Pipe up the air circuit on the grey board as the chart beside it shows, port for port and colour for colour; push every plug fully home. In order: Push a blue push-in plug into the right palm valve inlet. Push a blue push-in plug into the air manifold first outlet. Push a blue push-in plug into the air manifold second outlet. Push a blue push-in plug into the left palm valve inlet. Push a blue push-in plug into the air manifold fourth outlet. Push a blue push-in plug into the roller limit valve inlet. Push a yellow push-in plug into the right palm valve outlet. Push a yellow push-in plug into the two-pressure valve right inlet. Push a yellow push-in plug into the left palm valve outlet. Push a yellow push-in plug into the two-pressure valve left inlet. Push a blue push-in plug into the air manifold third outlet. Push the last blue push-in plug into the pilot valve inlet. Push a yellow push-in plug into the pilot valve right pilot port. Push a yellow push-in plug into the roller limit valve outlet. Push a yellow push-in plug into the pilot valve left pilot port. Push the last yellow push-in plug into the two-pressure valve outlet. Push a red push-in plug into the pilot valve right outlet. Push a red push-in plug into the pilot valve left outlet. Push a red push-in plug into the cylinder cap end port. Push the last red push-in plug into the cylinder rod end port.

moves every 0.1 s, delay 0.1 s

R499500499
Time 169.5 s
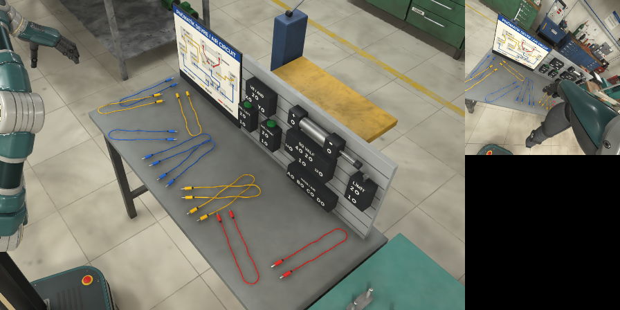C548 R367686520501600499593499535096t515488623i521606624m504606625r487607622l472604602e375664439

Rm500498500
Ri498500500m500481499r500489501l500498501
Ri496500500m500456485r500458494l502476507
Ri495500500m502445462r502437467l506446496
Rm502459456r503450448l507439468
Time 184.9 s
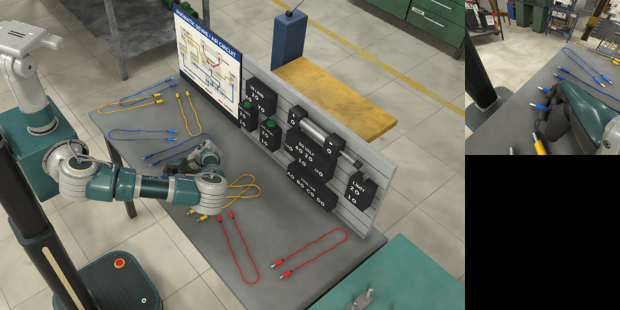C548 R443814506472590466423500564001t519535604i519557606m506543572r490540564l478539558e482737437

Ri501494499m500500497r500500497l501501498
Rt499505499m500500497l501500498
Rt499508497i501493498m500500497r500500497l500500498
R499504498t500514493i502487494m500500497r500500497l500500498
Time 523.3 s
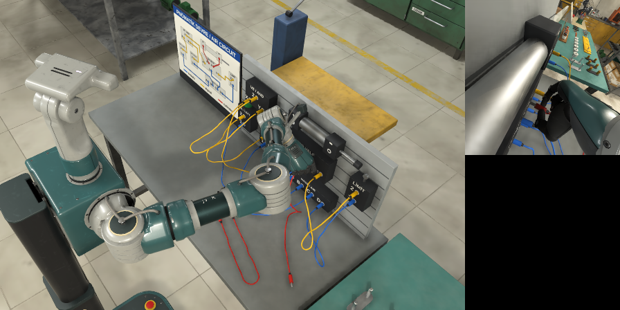C548 R557764485521594526561508421000t519536606i521556608m507545563r489543555l478542551e520700413

Rt503515492i501484489
Rt504517491i503483488
Rt503519489i504482487
R498500499
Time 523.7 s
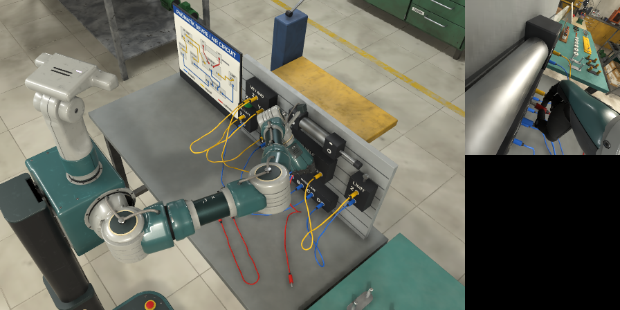C548 R557764485521594526561508421000t519536606i519556608m507545563r489543555l478542550e520700413

R496500497
R494498499t503516491i504485489
R493496502t502512494i503488492m500501499
R495496503t501508497i502491495
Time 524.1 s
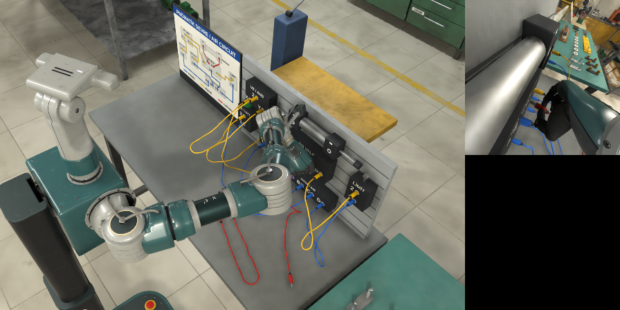C548 R556764485521594526561508421000t520536606i519556608m507545563r489543555l478542550e521700413

R499498503
R501499502i502491494
R501500502
R500499502
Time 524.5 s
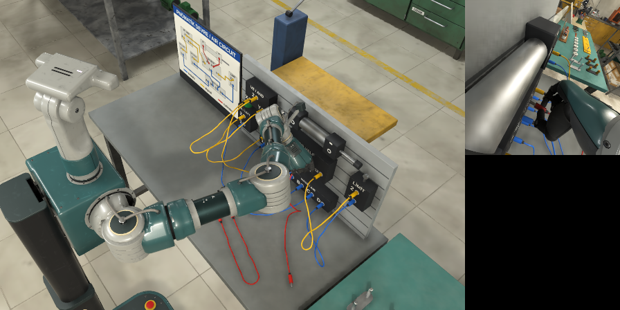C548 R556763486521594526561508421000t520536606i519556608m507546562r489543555l478542550e520700414

hold
Rt501510495i502490493m500499501
Rt501512494i503488492
Rt501515492i503486490
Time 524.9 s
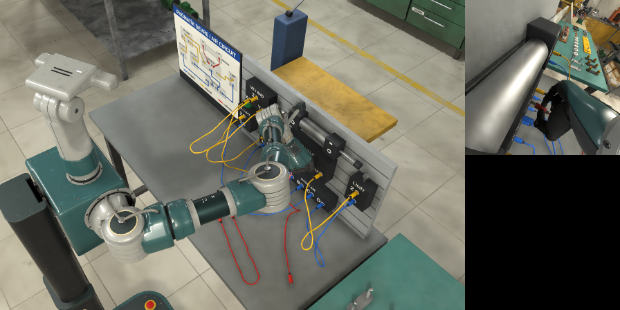C548 R556763486521594526561508421000t519536606i519556608m507545562r489543555l478542550e520700414

R498499499t502517490i504484488
R496500498t502519489i504482486
R496504497t502516491i504484488
R497509497t501511494i503488491m500501499e500502500
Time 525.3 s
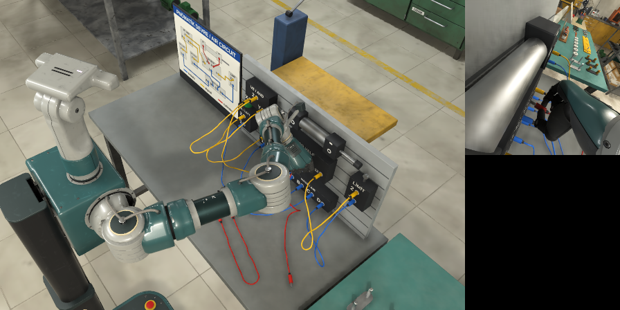C548 R556764486521594526561508421000t519536606i519556608m507545563r489543555l478542550e520700414

R499508498t501508497i502491494
R501503501
R501500502
R501499502
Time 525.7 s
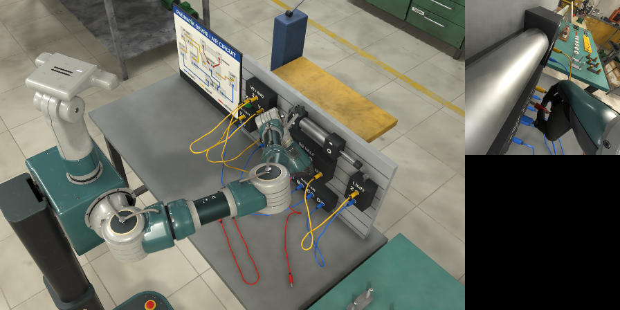C548 R556766485521594526561508421000t520536607i519556608m507546562r489543555l478542550e520700414

R500499501
Rm500499501
Rt501511495i502488492
Rt501513493i502487490
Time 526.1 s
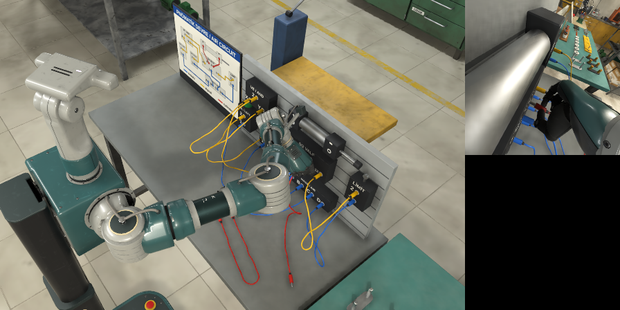C548 R557766486521594526561508421000t519536607i519556608m507545562r489543555l478542550e520701414

Rt502515492i503485489
R499499501t502516491i503484488
Rt502518489i503482486
R497499498t502517491i504483488
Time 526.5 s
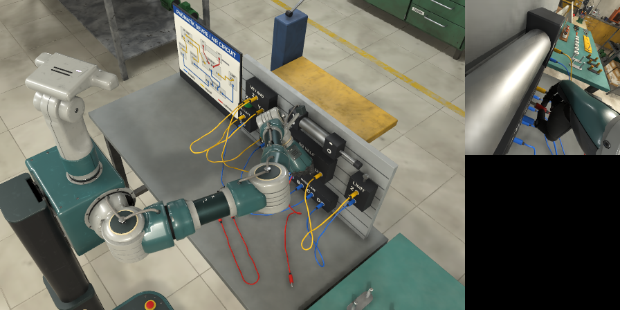C548 R557766486521594526561508421000t519536606i519556608m507545563r489543555l478542550e520701414

R495498497t502518490i504482487
R495495499t502516491i504484488
R496493501t501511494i503488491m500501499
R498495502t501507497i502491494
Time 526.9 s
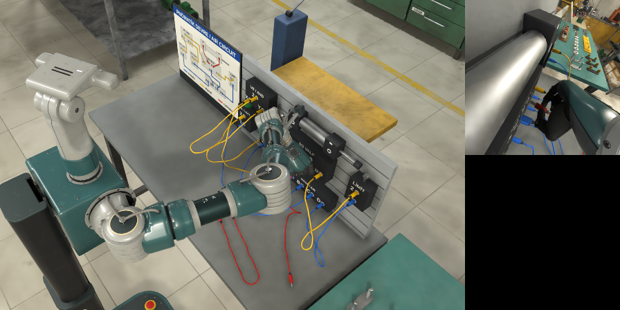C548 R556765485521594526561508421000t519536606i519556608m507545563r489543555l478542550e520700413

R500498502
R501500502
R501500502
hold
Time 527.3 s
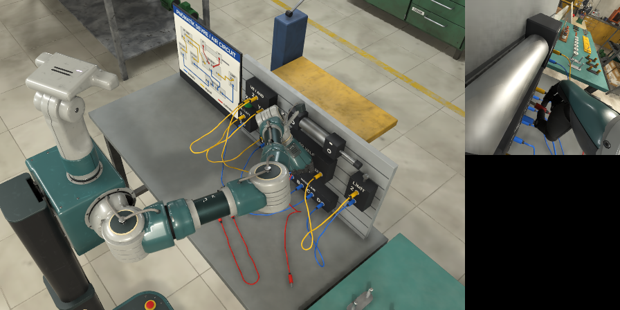C548 R556765486521594526561508421000t519536606i519556608m507546562r489543555l478542550e520700414

Rt500508496i502490493m500499501
Rt500510496i502489493
Rt500508496i502490493
Rt501512494i502488491
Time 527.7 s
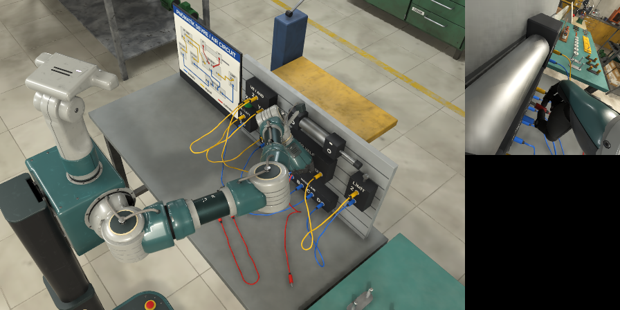C548 R556765486521594526561508421000t519536606i520556608m507545563r489543555l478542550e520700414

R497499499t502513494i502487491
R495500497t501509496i502490493
R496501497t501508497
R498502498
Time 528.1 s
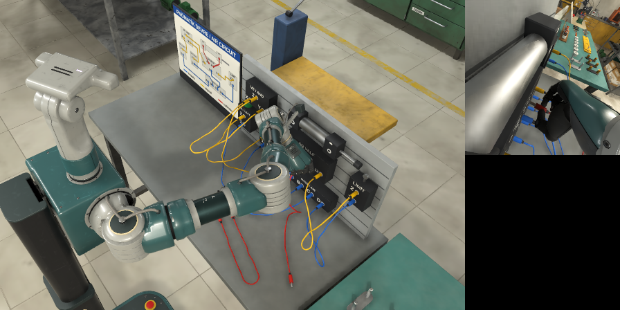C548 R556765486521594526561508421000t519536606i519556608m507545563r489543555l478542550e520700414

R500502500
R501501502i502491494
R501499503
R500499502
